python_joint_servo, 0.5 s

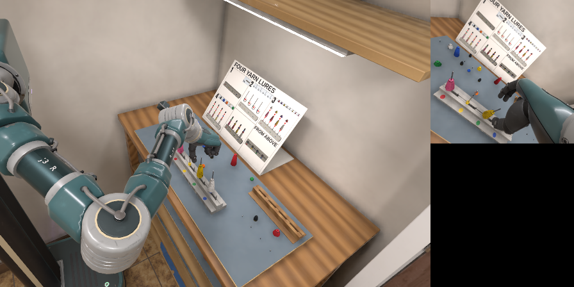R joints 63 60 -73 118 47 -63 50, 524 -158 155, 0 2 -100, 98 22 1, 44, tips 15 17 125, 24 76 126, 7 76 125, -10 42 64, -21 39 58. Torso joints 737. Camera 239 -706 750, 39 65 -66, 89 -44 10
arm.servo_j([1.092, 1.051, -1.280, 2.062, 0.827, -1.096, 0.881])
arm.gripper.move(0.044)
arm.move_thumb(0.015, 0.017, 0.125)
arm.move_index(0.024, 0.076, 0.126)
arm.move_middle(0.007, 0.076, 0.125)
arm.move_ring(-0.010, 0.042, 0.064)
arm.move_little(-0.021, 0.039, 0.058)
torso.move(0.737)

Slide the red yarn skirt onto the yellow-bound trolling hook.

arm.servo_j([1.188, 0.894, -1.284, 1.860, 0.882, -1.151, 0.825])
arm.move_thumb(0.015, 0.018, 0.125)
arm.move_ring(-0.010, 0.040, 0.066)
arm.move_little(-0.021, 0.039, 0.059)
